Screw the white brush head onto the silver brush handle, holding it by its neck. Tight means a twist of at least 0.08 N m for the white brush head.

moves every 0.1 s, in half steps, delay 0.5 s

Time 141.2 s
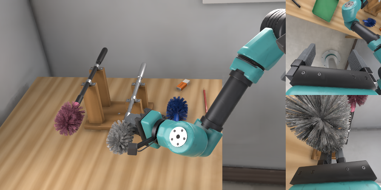C536 R472666448423516562482402504023 L562611392457590508507494600094

R499498496494500468475
R500502498496500484500
R500500498499500494500
hold
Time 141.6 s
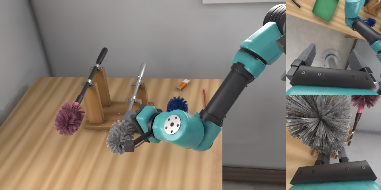C536 R472666449431539560456410508025 L563611392457590508506494600094

R500500500500500502500
R500500500502500508500
R500500500504500516500
R500500500504500526500
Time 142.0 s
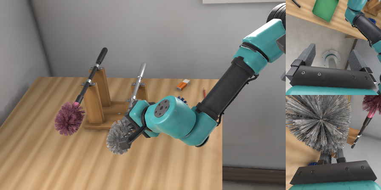C536 R472665448437551559444418511015 L563611392457590508507494600094

R500500500505500536500
R502502501506500540500
R500502502507500537500
R500500502505502530500
